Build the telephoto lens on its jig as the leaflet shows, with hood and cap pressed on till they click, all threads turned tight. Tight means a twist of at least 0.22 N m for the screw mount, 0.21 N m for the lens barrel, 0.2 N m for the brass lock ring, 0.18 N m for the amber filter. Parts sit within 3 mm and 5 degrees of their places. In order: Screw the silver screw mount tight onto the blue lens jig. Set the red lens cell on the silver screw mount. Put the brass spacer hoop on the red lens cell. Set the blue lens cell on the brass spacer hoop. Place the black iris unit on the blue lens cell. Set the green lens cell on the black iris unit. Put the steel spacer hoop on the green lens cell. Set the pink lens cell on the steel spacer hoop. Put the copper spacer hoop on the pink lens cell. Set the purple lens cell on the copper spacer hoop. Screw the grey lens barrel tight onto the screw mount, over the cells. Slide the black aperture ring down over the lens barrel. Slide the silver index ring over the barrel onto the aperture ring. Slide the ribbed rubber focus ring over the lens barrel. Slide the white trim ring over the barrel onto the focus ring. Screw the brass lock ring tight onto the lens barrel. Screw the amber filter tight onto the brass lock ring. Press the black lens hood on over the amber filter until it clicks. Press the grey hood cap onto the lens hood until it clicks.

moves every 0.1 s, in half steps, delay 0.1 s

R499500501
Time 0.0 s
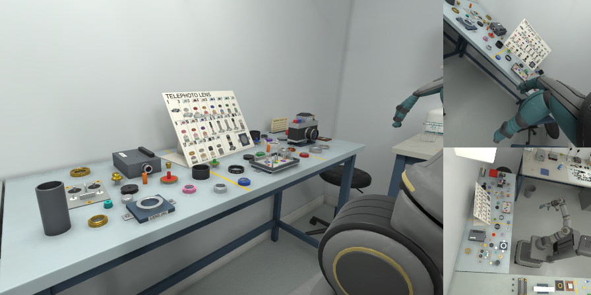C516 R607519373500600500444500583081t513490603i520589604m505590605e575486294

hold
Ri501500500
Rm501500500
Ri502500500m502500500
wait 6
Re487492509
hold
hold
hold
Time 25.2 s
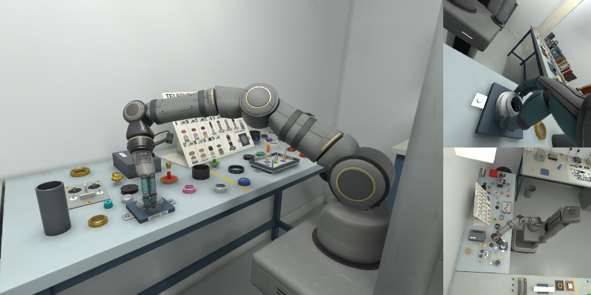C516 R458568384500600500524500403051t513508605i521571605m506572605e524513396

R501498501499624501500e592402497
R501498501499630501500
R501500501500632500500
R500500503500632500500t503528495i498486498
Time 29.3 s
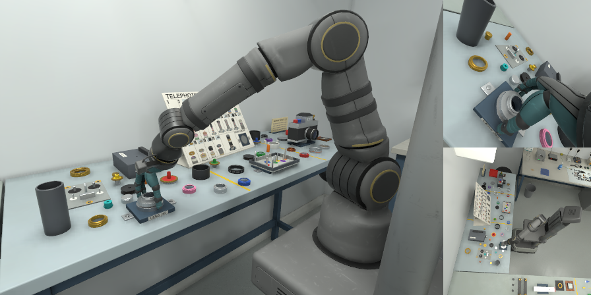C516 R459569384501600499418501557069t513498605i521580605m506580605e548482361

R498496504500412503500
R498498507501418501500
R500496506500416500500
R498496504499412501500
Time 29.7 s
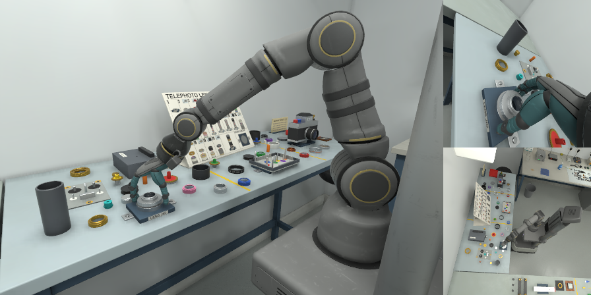C516 R459569384501600501401501516069t513498605i520580605m506580605e551481368

R496494501497404503500
R497496500497388503500
R497494500496372501500
R499496501496362501500e447566591
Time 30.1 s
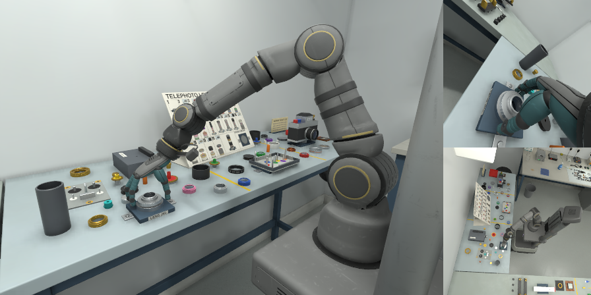C516 R459569384501600502408502460069t513498605i520580605m506580605e550484381

R500496503496360501500
R500500503497358500500
R501500504500358500500
R501502504500358500500
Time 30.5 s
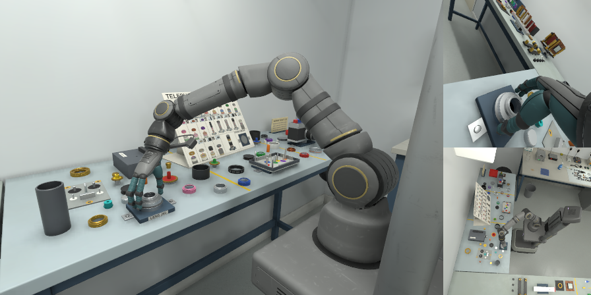C516 R458568384500600500476500403069t513498605i520580605m506580605e536500397

R504502504499374499500
R504500502500414497500
hold
R503498500
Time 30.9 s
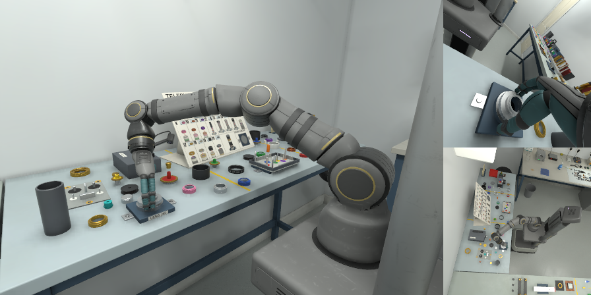C516 R458568384500600500530500405069t513498605i520580605m506580605e525512396

R503500500500496500500
R501500501
hold
Ri500499500m500499500
Rt500504500i500496500m500495500
hold
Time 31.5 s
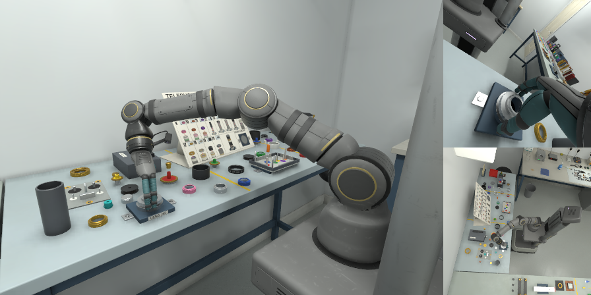C516 R458568384500600500533500406069t513498605i520579605m506580605e523513395

Ri500496500m500495500
Rt500503500i500495500m500495500
Rt500503500m500495500
Rt500503500i500495500m500495500
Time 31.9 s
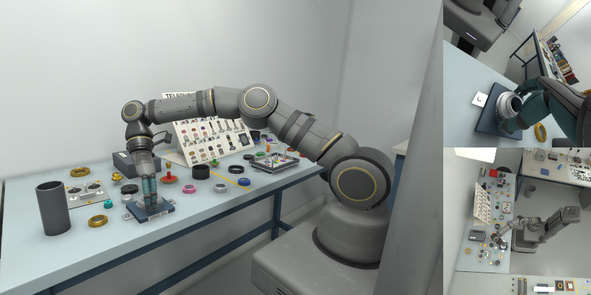C516 R458568384500600500533500406056t513504605i520572605m506572606e523513395

Rt500503500i501500500m500500499
Rt500503500i500501500m500501500
Rt499500500i500499500m500499500
Rt500510500i499493500m500492499
Rt501521498i499487499m500487498
R501498501500502500500t502527496i499485499m499485497
R501498501500530500500i499487499
R501498501500570500500t502527495i499485499m500484497
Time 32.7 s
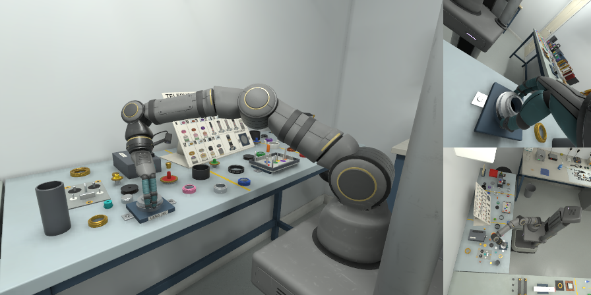C516 R458568384500600500532500405051t513507605i520571605m505572605e524512395

R501498501500606500500
R501498501499624501500i498485498
R500498503499630501500i498486498
R501498501500632500500
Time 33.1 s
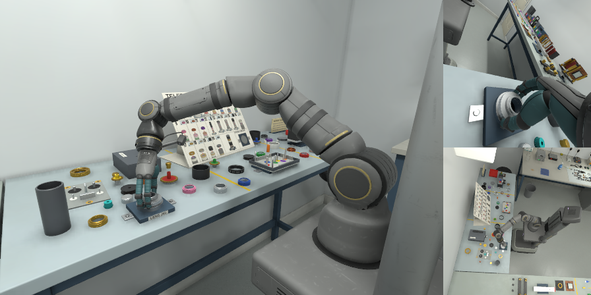C516 R458568384500600500486500401051t512507605i521570606m506571606e534502397

R500498503500632500500
R501498504500632500500
R501500504501630501500
R504500504501626501500t505528495
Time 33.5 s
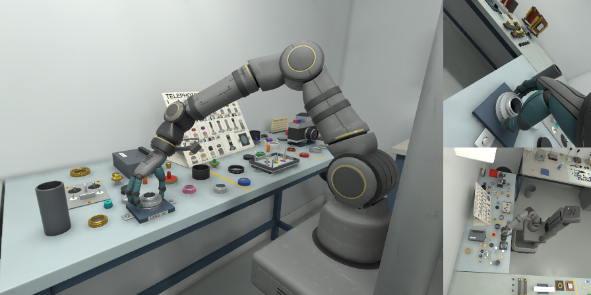C516 R458568384501600500416500446051t511507605i521570605m506571606e549486385

R503500506501616501500
R503500503500602500500
R503500503500590500500
R503500503500586500500
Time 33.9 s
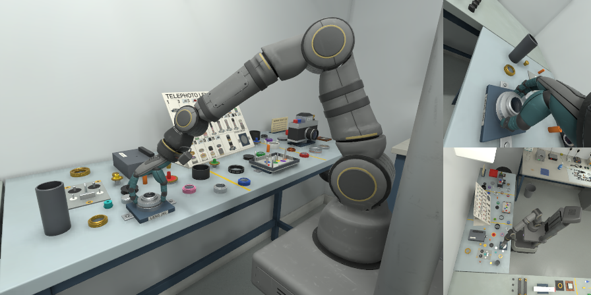C516 R458568384500600500400500508051t512508605i521571605m506572605e551481371

R501500501500588500500
R501500501500590500500
R501498504501600499500
R501498504503612497500
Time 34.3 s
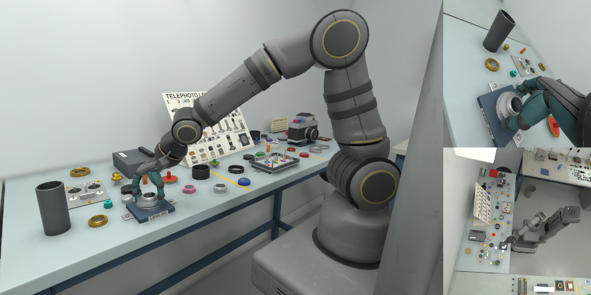C516 R458568384499600498413500549051t512508605i521571605m506572605e550481363

R501498504503624497500
R503498503503630497500
R501498501501632499500e416560449
R501498501501632499500
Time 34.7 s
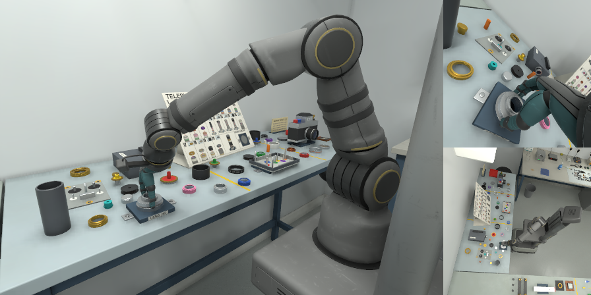C516 R458568384499600499462501592051t513507605i521571605m506572605e541486354

R501498501501632499500
R501498501499632499500
R503498500499608499500
R503498500499568499500
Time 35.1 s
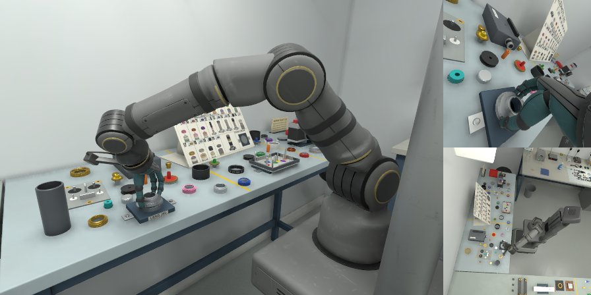C516 R458568385499600500536500593051t513507605i521570605m506571606e526498349

hold
hold
hold
hold
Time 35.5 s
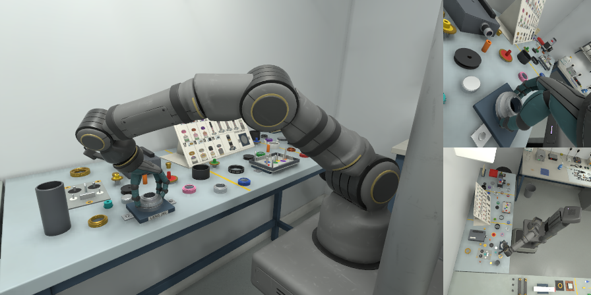C516 R458568384500600500562500578051t513507605i521570605m506571606e520505351

R501498501499496501500t503521497i498490499m499489498
R501498501499494501500t501507500i499496500m500496500
R501498501499490501500t500499500i500501500m500501500
R500498500500480500500i500501500m500502500
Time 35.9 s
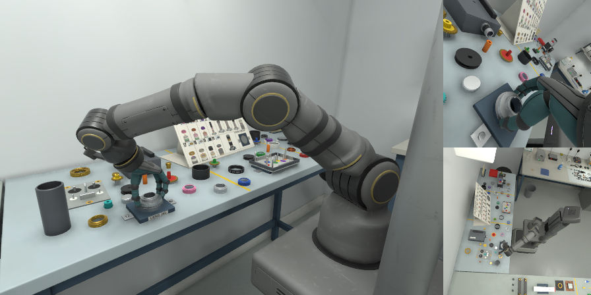C516 R458568384500600500560500580052t514506605i521571605m506571606e521504351

R500498500500444500500t499499500i500502500m500503500
R500498500500406500500t499498500i500502500m500503500
R501498501500376500500t499494500i500506500m500505500
R501498501500364500500t499493500i500508500m500507500
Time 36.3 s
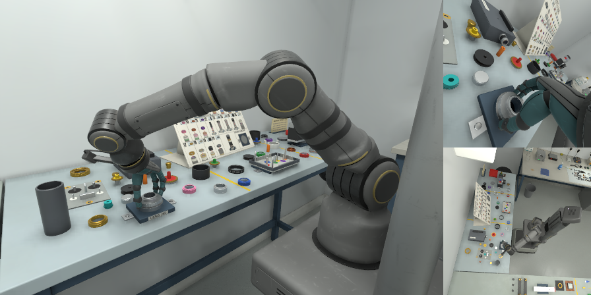C516 R458568384500600500530500595058t514504605i521573605m506574606e526499349

R503500500500358500500t499495500i500506500m500505500
R501500499499358501500t500499500i499502500
R501500499499362501500
R501500499499368501500
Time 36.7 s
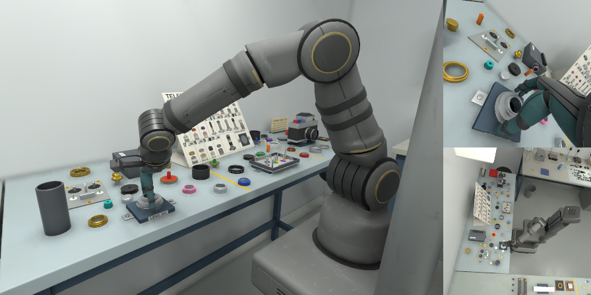C516 R458568385501600500452501588069t513498605i520580605m506580606e541486354

R501500499500382503500
R501498501500400503500
R500496506500412503500
R498496507501416501500
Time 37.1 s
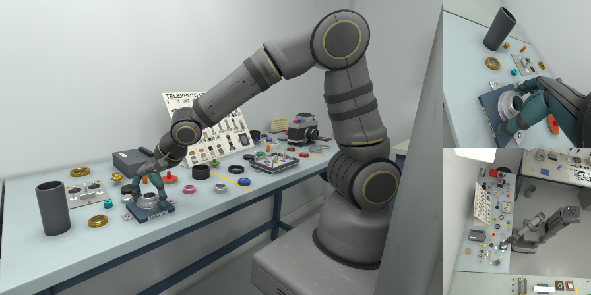C516 R459569384501600500408501539068t513499605i520579605m506580606e550481363

R498496507501416501500
R497496503499412501500
R497496500497404503500
R497496500497388503500
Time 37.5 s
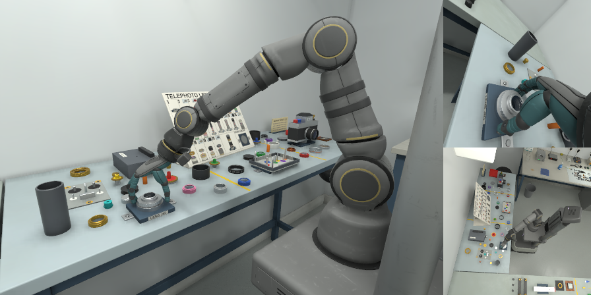C516 R459569384502600501400502491068t513499605i520579605m506580606e551482373

R497496500497372503500
R499496501497362503500
R500498503497360500500
R501498504497360500500
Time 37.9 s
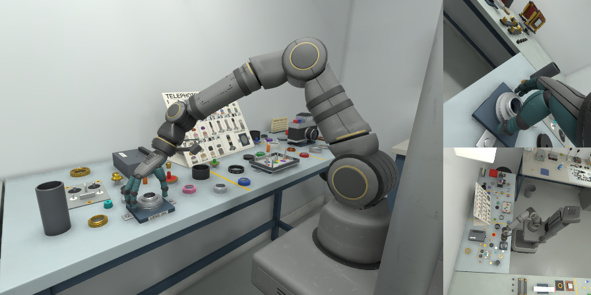C516 R458568384500600501431501427068t513499605i520579605m506580606e546489388

R501500504500358500500
R503500506500358500500
R503502503501372499500
R503502503500414497500
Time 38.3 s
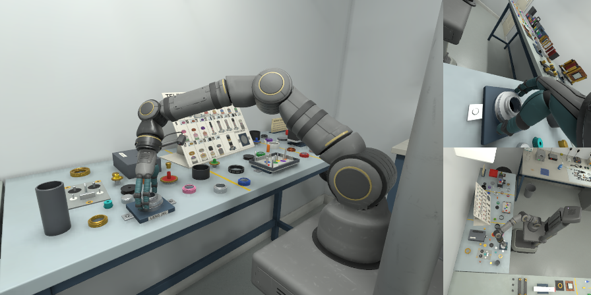C516 R458568384499600500506500400068t513499605i520579605m506580606e532504397

hold
hold
R503498500
hold
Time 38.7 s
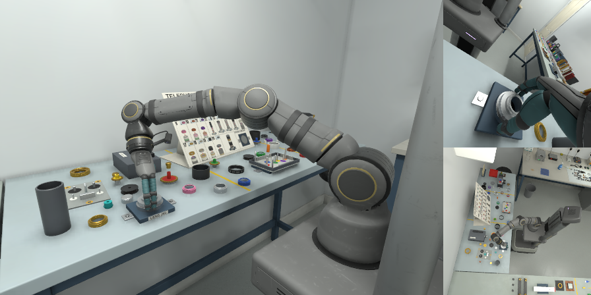C516 R458568384500600500533500406068t513499605i520579605m506580606e523513395

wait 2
Rt500503500i500497500m500497500
Rt500504500i500496500m500496500
Rt500504500i500496500m500496500
Rt500504500i500496500m500495500
Rt500504500i500496500m500495500
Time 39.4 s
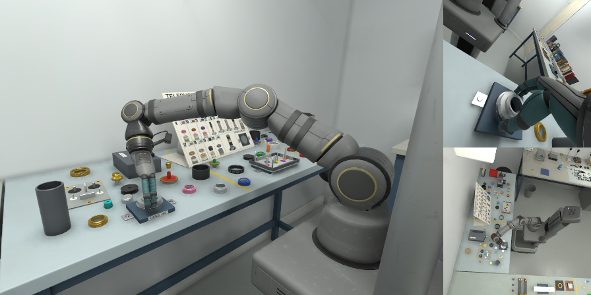C516 R458568384500600500533500406061t513503605i520576605m506576606e523513395

Ri500496500m500495500
Rt499504500i500496500m500495500
Rt499500500i501500500m500499500
Rt500511500i500495500m499495499
Rt501522498i499490500m499490498
R501498501500512500500t502528496i499486499m499486497
R501498501500550500500
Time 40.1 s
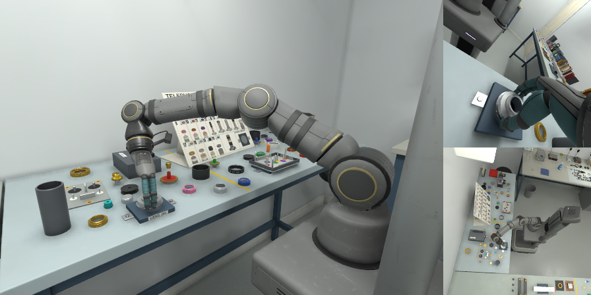C516 R458568384500600500533500405052t513507605i520571606m505572605e523513395

R501498501499588501500t502528495i499486499m500485497
R501498501499616501500
R501498501500628500500
R500498500500632500500i498487498m499484496
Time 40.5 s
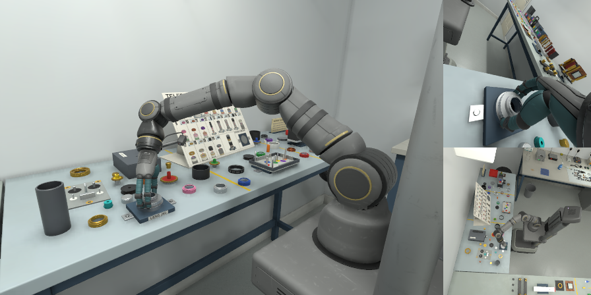C516 R458568384500600500476500403051t513507605i521570606m506572606e536500397

R501498501500632500500
R500500503500632500500
R501500504500630500500
R501500504501628501500
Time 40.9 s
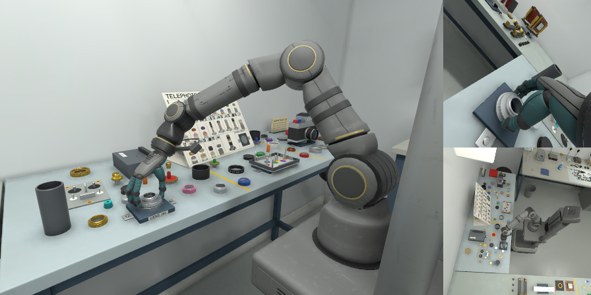C516 R458568384501600500421500438051t512507605i520570605m506571605e545490390

R501500504501622501500
R501500504501610501500t505528495m499484497
R501500504499596501500
R501500504499586501500
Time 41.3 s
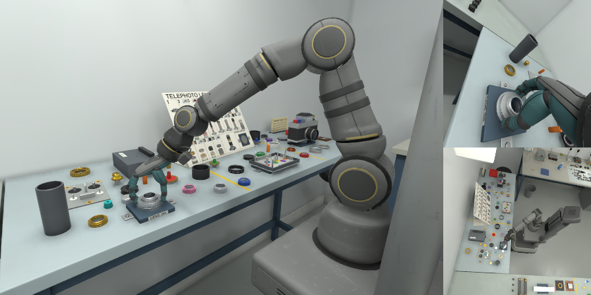C516 R458568384501600500400501501051t511508605i520571605m506573605e551482375

R503500503500586500500
R500500503501590499500t505527495i498486499
R501498504501596499500
R501498504504608499500
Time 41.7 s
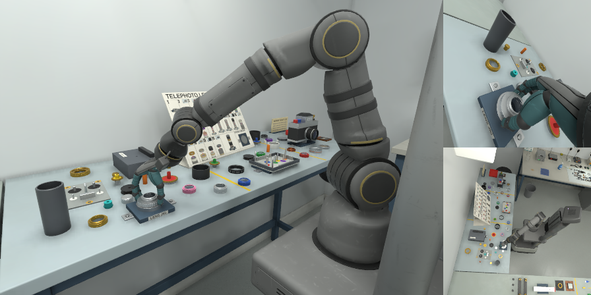C516 R458568384500600498416501555051t512509605i520572605m506573605e549482362

R501498504504618499500e445528436
R501498504503628497500
R501498504501632499500
R501498504501632499500
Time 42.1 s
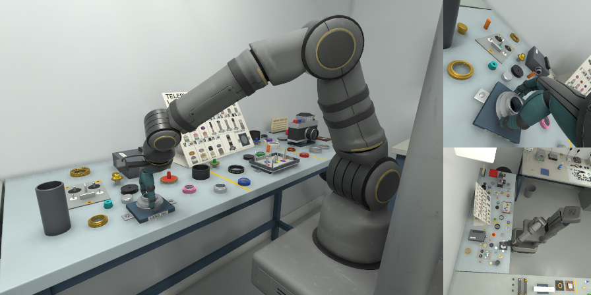C516 R458568384499600499462501592051t514508605i520571605m506572605e543485354

R501498501501632499500
R501498501500630497500
R501498501499624499500
R503498500499588499500
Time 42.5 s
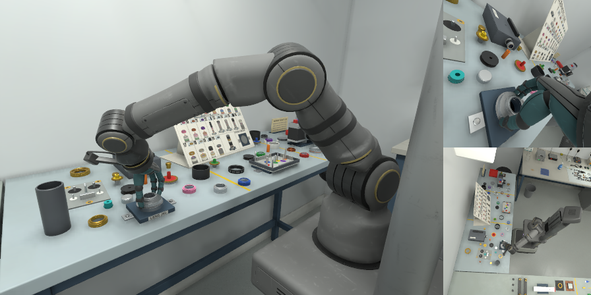C516 R458568384499600500544500590051t514507605i520570606m506571606e525500349

R503498500500548500500
hold
hold
hold
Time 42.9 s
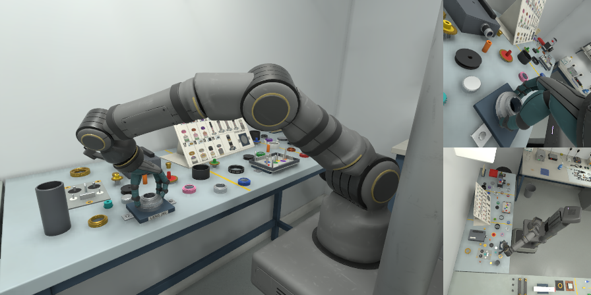C516 R458568384499600501562500579051t514507605i520570606m506571605e521504350

hold
R501498501499498499500t501514499i499493500m499492499
R501498501499494499500t501500500i500500501m500499500
R501498501499490501500t500499500i500501500m500501500
R501498501499480501500t500499500i500501500m500502500
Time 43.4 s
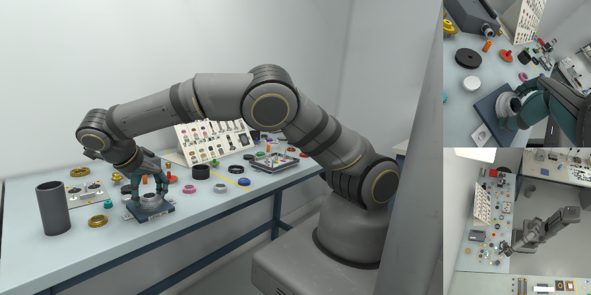C516 R458568384500600500560500580053t514506605i520572606m506571606e520504350

R501498501500446500500t500499500i500502500m500503500
R501498501500406500500t500498500i500503500m500503500
R501498501500376500500t499492500i500508500m500508500
R503500500500362500500t498493500i500506500m500506500
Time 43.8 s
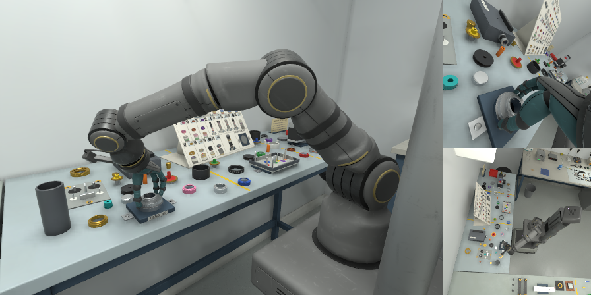C516 R458568385500600500521500598061t515502605i520576606m506576606e529495349

R501500499500358500500t498496499i500504499
R501500499500360500500
R501500499500362500500t500501500
R501500499499368501500t500501500
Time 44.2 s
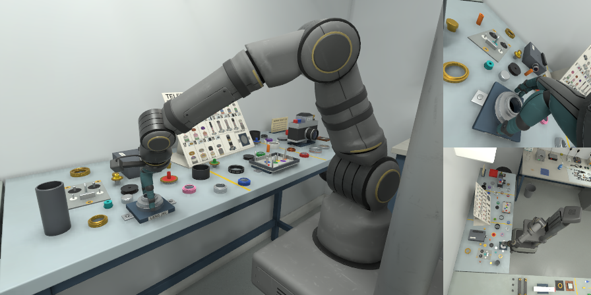C516 R458568384501600500444501583069t513498604i520579605m506580606e544484356

R501500499500382503500
R501498501500398503500
R498496504500412503500
R498496507501416501500
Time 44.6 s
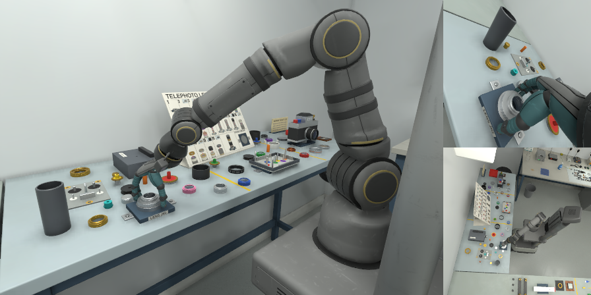C516 R459569384501600500408501539068t513499604i520580605m506580606e549481363

R498496507500416503500
R498496504499412501500
R496494501497404503500
R496496498496388501500
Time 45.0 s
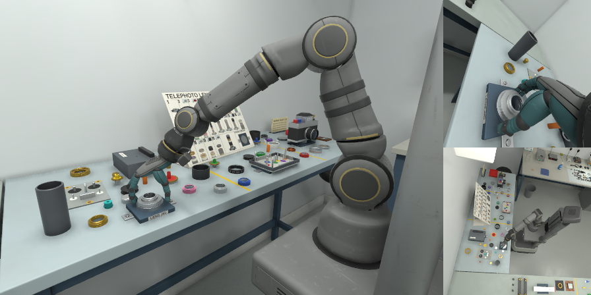C516 R459569385501600501400502491068t513499604i520580605m506580606e551482374

R497496500496374501500
R499496501497364503500
R500496503497360503500
R501498504499358501500
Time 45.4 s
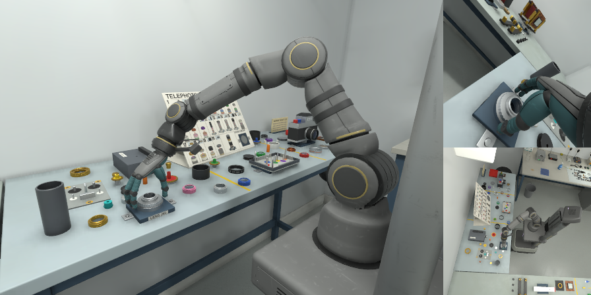C516 R458568384500600501439500421068t513499604i520580605m506580606e543492392

R501500504500358500500
R503500503500358500500
R503502503500374497500
R504500502500414497500
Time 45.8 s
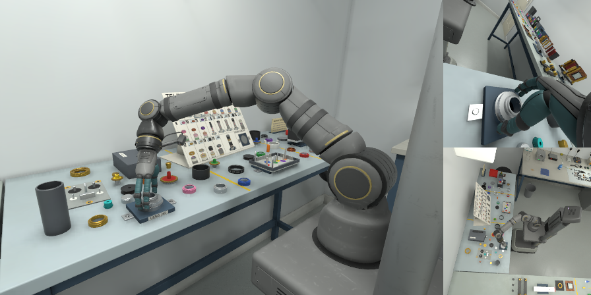C516 R458568384499600500506500400068t513499604i520580605m506580606e532504397

hold
R503498500
hold
hold
